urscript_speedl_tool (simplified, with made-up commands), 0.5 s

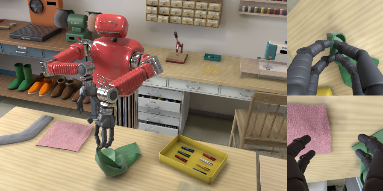R -276 924 1466, 6 97 -23, 97 -12 -22, 95, tips 18 -57 147, 18 54 147, -18 54 147, -18 -54 147. L -166 884 1115, -10 94 -33, -59 21 78, 0, tips 17 0 145, 18 -10 146, -18 -4 147, -18 5 146. Camera 1074, 1 49 87, 100 -2 0

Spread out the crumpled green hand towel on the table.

right: speedl(in_tool([-0.034, 0.135, 0.123, -0.26, -0.35, -0.48]), a=5)
right: rq_move(131)
right: set_thumb([0.000, 0.026, 0.000])
right: set_index([0.000, -0.033, 0.000])
right: set_middle([0.000, -0.033, 0.000])
right: set_ring([0.000, 0.033, 0.000])
left: speedl(in_tool([0.000, 0.000, 0.000, 0.00, 0.00, 0.00]), a=5)
left: rq_move(255)
left: set_thumb([0.000, 0.000, 0.000])
left: set_index([0.000, 0.000, 0.000])
left: set_middle([0.000, 0.000, 0.000])
left: set_ring([0.000, 0.000, 0.000])
